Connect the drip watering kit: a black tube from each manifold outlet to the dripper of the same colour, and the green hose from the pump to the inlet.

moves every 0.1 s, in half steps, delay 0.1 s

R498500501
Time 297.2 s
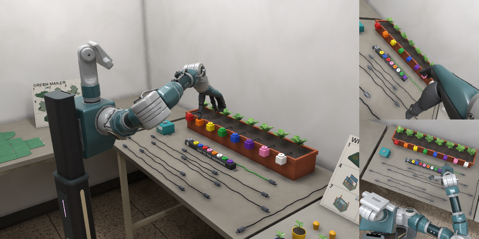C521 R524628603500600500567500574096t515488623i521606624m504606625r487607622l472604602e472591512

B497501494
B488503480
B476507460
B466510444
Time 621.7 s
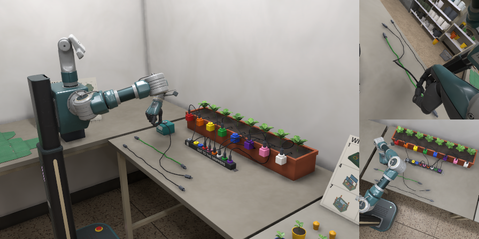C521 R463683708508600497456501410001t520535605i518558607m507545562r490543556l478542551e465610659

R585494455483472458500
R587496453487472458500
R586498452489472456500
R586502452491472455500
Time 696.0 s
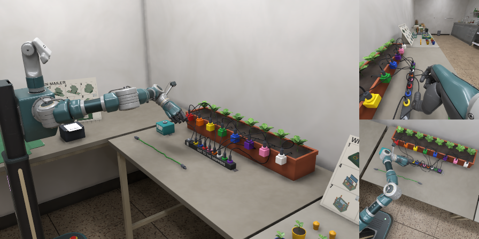C521 R499667682558581510528492404016t517525606i517569608m507543574r490540566l479539560e435616627

R470496482498512514500e498488501
R483498493e498490504
R492498499500504503500e497492507
Re499500506
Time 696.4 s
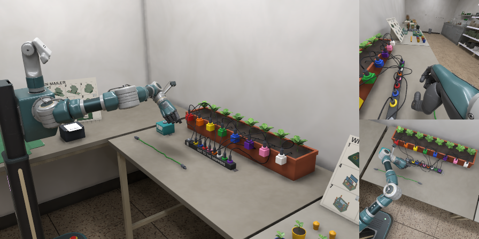C521 R493666677551586504520492402016t517525606i517569608m507543574r490540566l479539560e434614626

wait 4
R497500500
hold
hold
hold
B503499500
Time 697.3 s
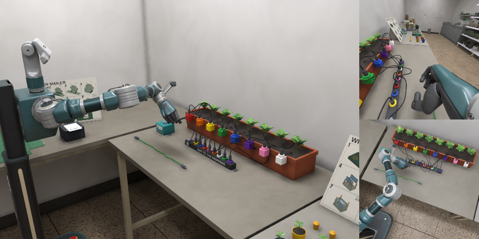C521 R493667677550586503519492402016t517525606i517569608m507543574r490540566l479539560e434614626

B510499500
R498500501 B521499500
B532499500
B541499500
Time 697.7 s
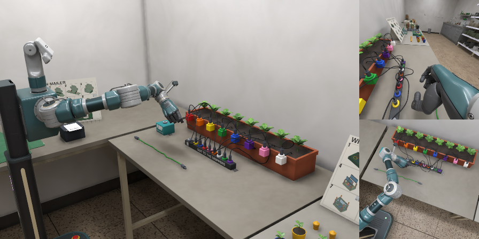C521 R497667679550586503519492402016t517525606i517569608m507543574r490540566l479539560e437614628

B547499500
B549499500
B548499500
B545499500
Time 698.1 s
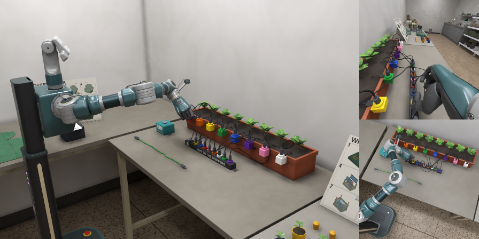C521 R513667690550586503519492402016t517525606i517569608m507543574r490540566l479539560e452614638

B539499499
B531499499
B520499500
R494496499 B509500500
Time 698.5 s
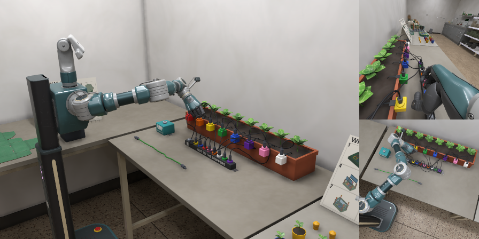C521 R526667698550586503519492402016t517525606i517569608m507543574r490540566l479539560e466614646

hold
hold
hold
hold
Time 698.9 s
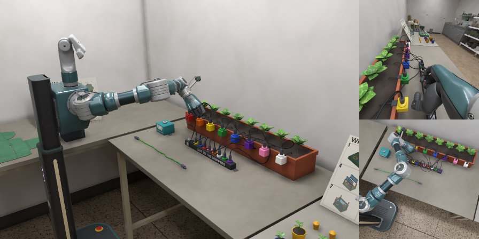C521 R526666698551586503519492402016t517525606i517569608m507543574r490540566l479539560e468613647

hold
hold
hold
hold
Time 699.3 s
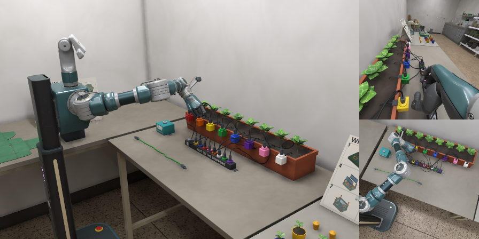C521 R527667698550586503519492402016t517525606i517569608m507543574r490540566l479539560e468614647

R481502504500504503500e498492514
R461506510500510510500e494484526
R439510518498518518500e490482541
R427514522497524524500e486480549
R412520525498530528500e481478557
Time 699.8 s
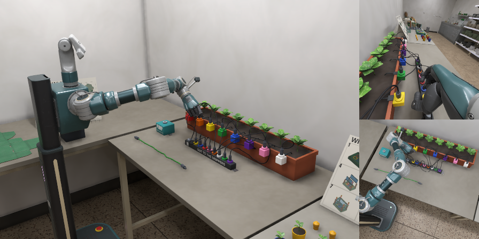C521 R520668700545589500513493401016t517525606i517569608m507543574r490540566l479539560e467611651

R402520527500534532500e478476559
R395520528503536535500e481488550
R393522529505536535500e487500541
R395524528508536536500e492506530
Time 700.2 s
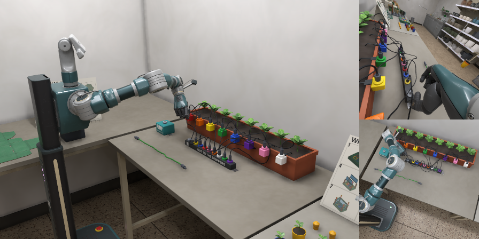C521 R501673706525597492492494400016t517525606i517569608m507543574r490540566l479539560e463606662

R395522528508536536500e497514517
R395522528510534535500
R395524528513534535500
R395526528516536533500
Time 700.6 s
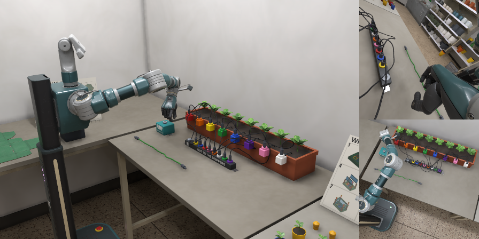C521 R480678712500600495470495405016t517525606i517569608m507543574r490540566l479539560e463608666

R395524528519536533500
R395524528520536532500
R395526528522536531500
R395530528522536528500
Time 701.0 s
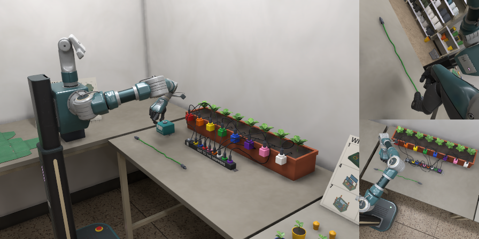C521 R458683719479597510448497414016t517525606i517569608m507543574r490540566l479539560e465615662

R395534528524534527500
R401542526526534526500
R410548522526532523500
R431552517523526518500
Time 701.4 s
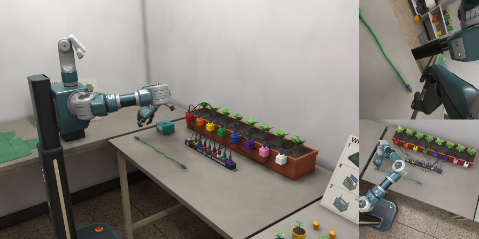C521 R438689725467589531430499429016t517525606i517569608m507543574r490540566l479539560e468623654

R452552512518518512500
R474544508512510506500
R486534505
R494518502
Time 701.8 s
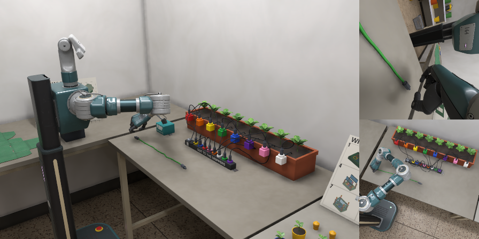C521 R427699729464581546421500439016t517525606i517569608m507543574r490540566l479539560e469632649

R497506500500500500500
hold
hold
hold
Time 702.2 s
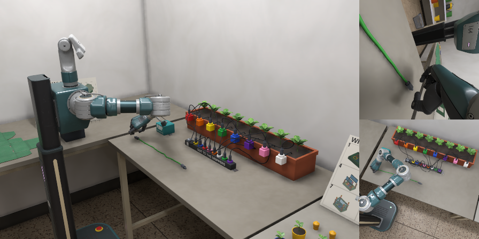C521 R427701729464581547421500439016t517525606i517569608m507543574r490540566l479539560e469634649

R497514500503498505500
R496528498509496509500
R495538496510494510500
R498534497509496509500
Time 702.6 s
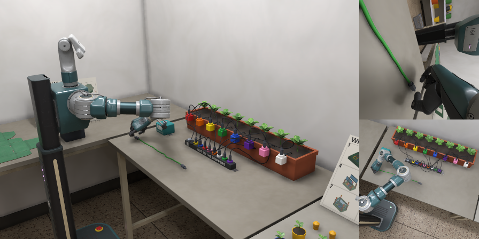C521 R427705729460578549422499438016t517525606i517569608m507543574r490540566l479539560e469637649

R497528500506496505500
R498522501
hold
R497504500
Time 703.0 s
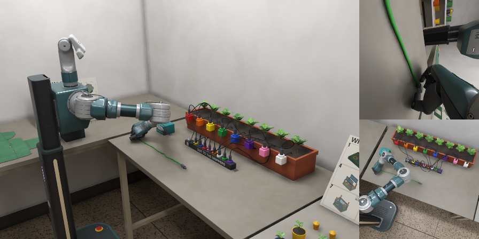C521 R426710728456574551423499436016t517525606i517569607m507543574r490540566l479539560e468642648

Rt500499501
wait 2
Rt501504500i501495500
R499502498
hold
Rt501503500i501495500
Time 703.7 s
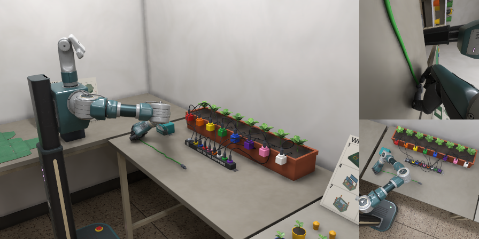C521 R426710728457574551423499436012t517527606i518566607m507543574r490540566l479539560e468642648

hold
Ri500496501
Rt500502501i500496501
Rt500503501i500496501
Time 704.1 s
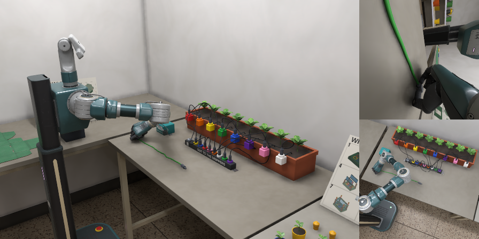C521 R426710728457575551423499436007t517530606i518562607m507543574r490540566l479539560e468642648

Rt500504500i500495500
Rt501504498i501495498r500500499l500500499
Rt502514492i503486491m500500498r500500497l500500498
Rt504523485i505478484m500500497l501500497
Rt504525484i506477483m500500497r500500497
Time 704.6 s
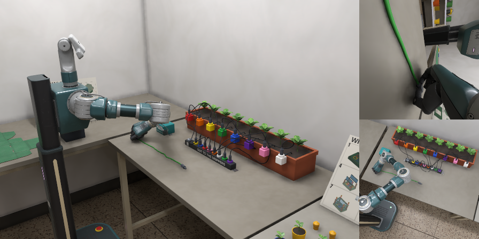C521 R426710728457575551423499436003t517533605i518559607m507543573r490540564l479539558e468642648

R500500500t504525485i506476484m500500497r500500497l501501497
R500492500m500500497r500500497
R498484501i506476483m500500497r500500497l500500498
R497470500t502522485i505478483m500500497r500500497l500500498
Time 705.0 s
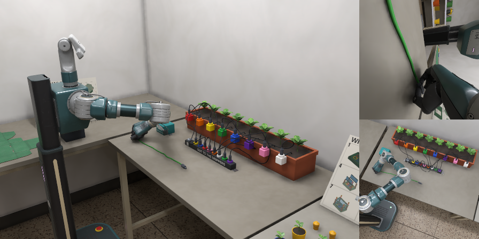C521 R427709728457575550423499436001t519535606i518558608m507543569r490540561l479540555e468642648

R496462501t501519489i504481487m500500497l500500498
R497470500t500514492i503484490m500500497r500501497l500501498
Rt499510495i502488493m500500497l500501498
Rm500500497l500501498
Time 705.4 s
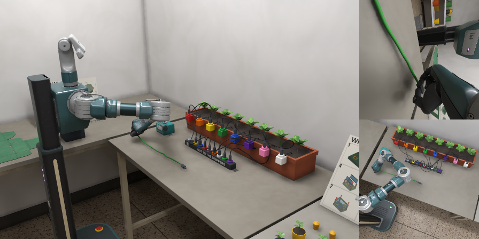C521 R426703728457575551423499436001t519535606i519558608m507543565r491540558l479540553e469639647

Rm500501498r499501499
hold
hold
Rm500501500r500502499l500501500
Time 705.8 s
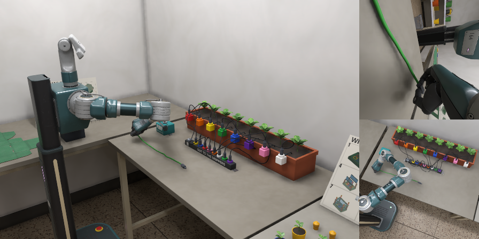C521 R427704728457575551423499436002t518534606i518558608m507544563r490541556l478541551e469639647

R496500501
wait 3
R496482498499500498500
R494462495497498495500
R493436490493496490500
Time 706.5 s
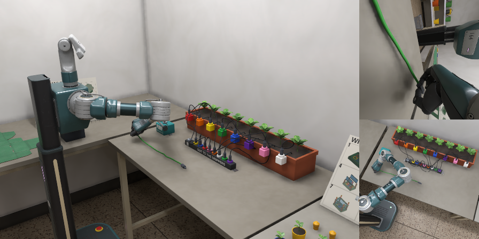C521 R426703728457575550423499436002t518534606i518558608m507545563r490543556l478542551e469638647

R491420487490492485500e503434505
R489400481484490477500e500412510
R484390474479486471500e493398517
R482388471476484463500e484392523
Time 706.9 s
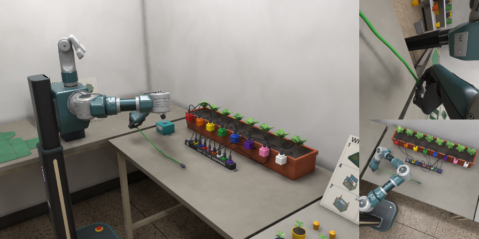C521 R425688725462582543426502433002t518534606i518558608m507545563r490543556l478542551e469626647

R481394469476482458500t501512494i503487492e475390530
R482396471476482456500t501515492i503484490
R481402469477484453500t501518490i504482488
R479410471478484452500t502520488i505480485
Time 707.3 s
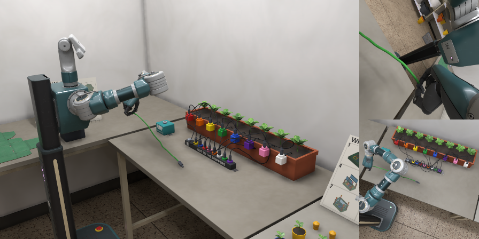C521 R423666718483595525436509424002t518534606i518558608m507545563r490543556l478542551e465603652

R482412471481486452500t502517490i504482487
R482416471481486452500t502520488i504480485
R482416471483486451500t501516491i504483488m500500499l500500499
R481420469484486450500t501514493i504485490e431416517
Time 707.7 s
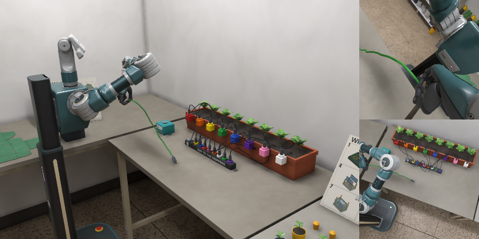C521 R421648712513598511448516416002t518534605i518558608m507545563r490543556l478542551e455584658

R482422471489488449500t501512494i503487491e426420510
R482424471490488448500t501514492i504484489e426426506
R484434474490486448500t500512494i503487491e416428503
R491468484489482454500t501514493i504484490e416438510
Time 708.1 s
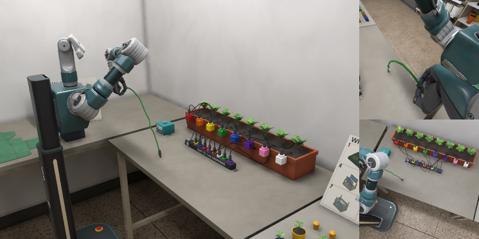C521 R419632706546589505464524410002t518534606i518558608m507545562r490543556l478542550e441568660

R503506498488476459500e435464526
R521548522486468470500t500510495i502488492
R539578541485462479500e486520566
R548592551484460484500e500536573
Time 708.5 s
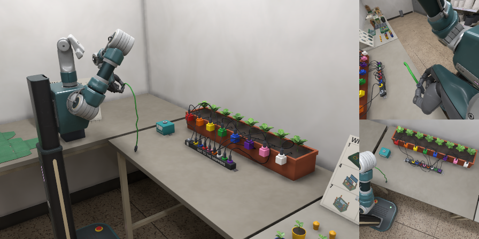C521 R420630705568573508486524404002t518534606i518558608m507545562r490543556l478542550e428561666

R550588553485460486500t500513493i503485490l501500501e531564571
R549584556486460488500t501516491i504483488m500500501e563596568
R553584558488460486500t501518489i504481486e574616560
R555578561490462485500t502521488i504479484e571620548
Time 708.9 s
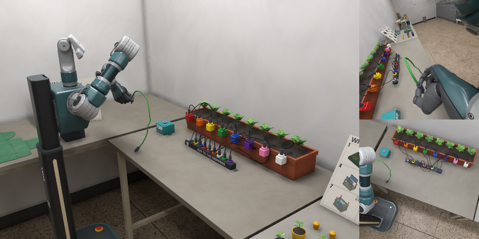C521 R431648716572567520515513402002t518534605i519558608m507545562r490543556l478542551e433573680

R558572565491462484500t502523486i505477482e560614533
R561564569492464486500t503524485i506476481e542590522
R566556573494466485500e529572514
R570548578495468486500e519552509
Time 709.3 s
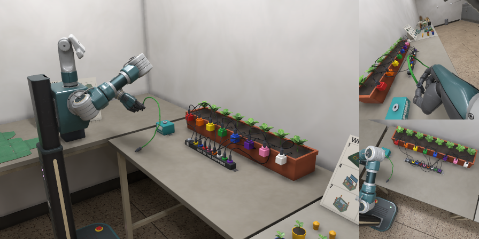C521 R444663729571562533540503409002t518535605i519558608m507545563r490543556l478542551e445594688

R571544577496470488500e518552505
R568548572498476490500e518554505
R562554564499480491500e516564508
R550556550500486493500e515566507
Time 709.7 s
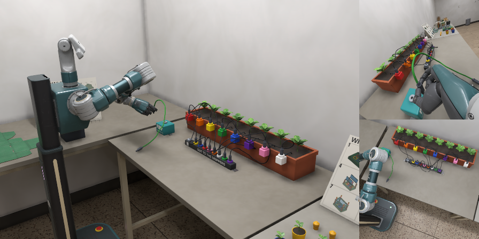C521 R458672745568557545558496418002t518535605i518558608m507545563r490543556l478542551e449605689

R537552535499492496500e512560504
R524542520e510548500
R514530512e506536501
R505516504t501520488i505479484m500500499
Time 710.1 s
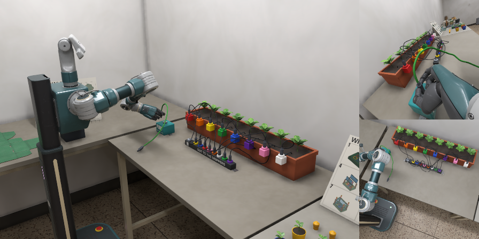C521 R467683753567556549563493422002t518535605i518558608m507545563r490543556l478542551e451617691

Rt500516491i504482487m500501498r500501498l500501499
Rt499512494i503486490
Rt499509496i502488492
Rr499500500
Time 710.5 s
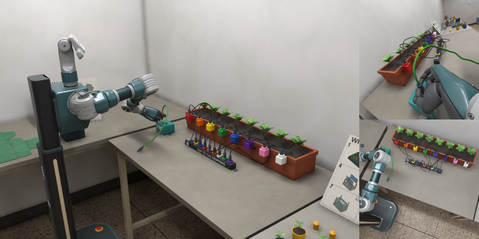C521 R467685753567556549563493422002t518535605i519558608m507546561r490544555l478543550e451619691

Ri503487492m500499501l500499501
hold
R500498500
hold
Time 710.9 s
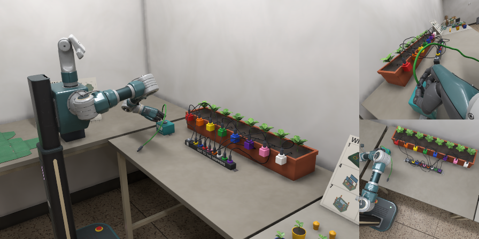C521 R467685753567556549563493422003t517534606i518558608m507545562r489544555l478542550e451619691

hold
hold
R503502498500498497500
R509506496499498496500t500511495r500500501
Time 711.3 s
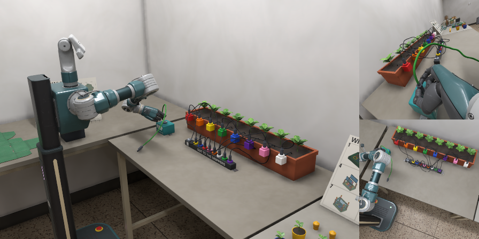C521 R468685753567556549563493422003t517534606i518558608m507545562r489544555l477542550e451619691

R512510496499500496500
R510510498
R508510497499500498500
R506510498
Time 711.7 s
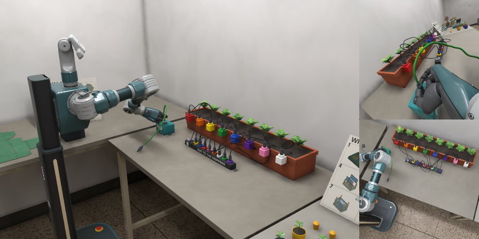C521 R470686753568554549563491423003t517534606i518558608m507545562r489544556l478542551e451620690

R502512499
R497510500
R494510502
R495512503t501513493i503485490m500500501
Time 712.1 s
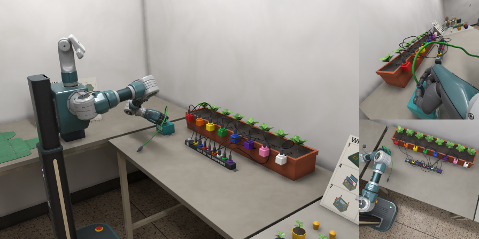C521 R471688752568554549563491423002t517534606i518558608m507545562r489544556l478542551e452621690

R495510503t501516492i504483488
Rt501518490i504481486
Rt501521488i504479484
Rt502523487i505477482
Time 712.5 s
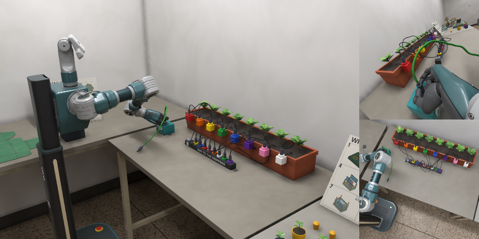C521 R471689752569554549563491423002t518534605i519558607m507545563r489544556l478542551e451622691

Rt502524486i505476481
hold
hold
hold
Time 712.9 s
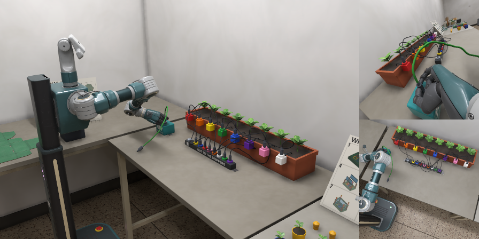C521 R471689752569554549563491423002t518535605i519558607m507545563r489544556l478542551e451622691

R492512503e500518503
R489520505e501530502
R487524506e501538502
R487528506e500536503
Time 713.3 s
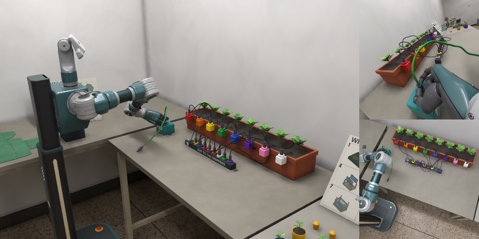C521 R471690753569553549563490423001t518536605i519559608m507545563r489544556l478542551e452624691

R487532506t503522485i505475481
R487534506e498536501
R486532505
Rt501519489i505474482
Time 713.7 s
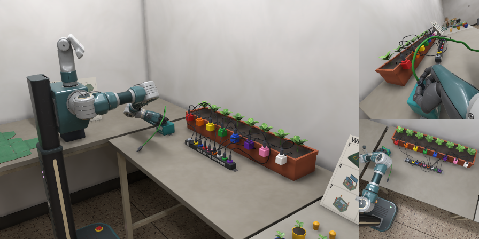C521 R471692753569553549562490422000t521539602i519561608m507545563r489544556l478542551e452628690

R488526504
hold
hold
R491516501
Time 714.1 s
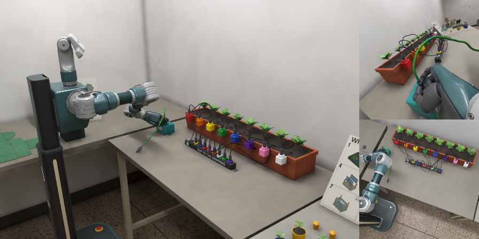C521 R471692753569554548562490423000t521539602i519561608m507545563r489543556l478542551e452629690

R492504499
R495494496
R497486495
R498486497
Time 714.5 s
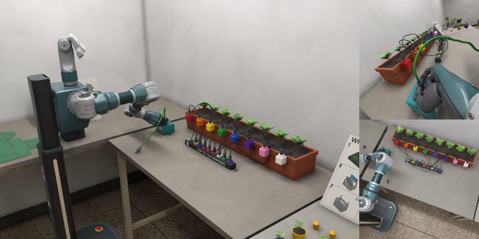C521 R471692753568555549563490423000t520539603i518561608m507545563r489544556l478542551e453628689

Rt502520487i506474481
hold
hold
hold
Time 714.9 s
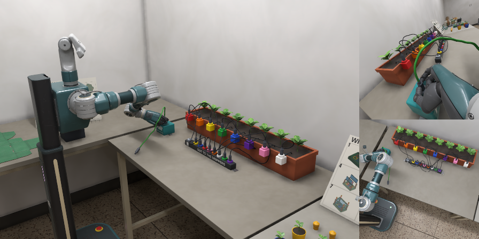C521 R471691753568554549563491423000t519538604i518560609m507545563r489544556l478542551e453627689

hold
hold
hold
hold
